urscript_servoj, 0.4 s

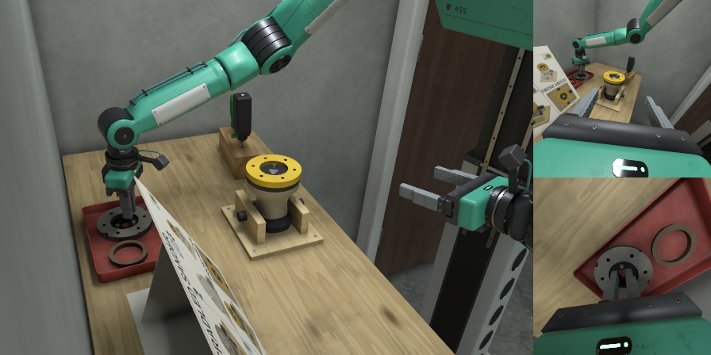R joints 28 30 -20 46 37 -72 35, 596 -507 49, 0 0 -100, 69 72 0, 14. L joints -18 25 -22 119 93 -61 97, 302 28 292, 0 -99 -17, -100 0 0, 85. Torso joints 930. Base. Camera 954 381 710, -56 -65 -52, -77 63 4
servoj([0.4961, 0.5222, -0.3443, 0.8018, 0.6461, -1.2522, 0.6186]) # right
rq_move(222) # right
servoj([-0.3118, 0.4414, -0.3821, 2.0688, 1.6268, -1.0647, 1.6988]) # left
rq_move(58) # left
set_torso([0.930])
set_base([0.000, 0.000, 0.0000])

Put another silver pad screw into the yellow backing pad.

servoj([0.4985, 0.5129, -0.3460, 0.7809, 0.6387, -1.2300, 0.6156]) # right
servoj([-0.3113, 0.4412, -0.3822, 2.0681, 1.6277, -1.0652, 1.6985]) # left
set_base([0.000, 0.000, 0.0006])
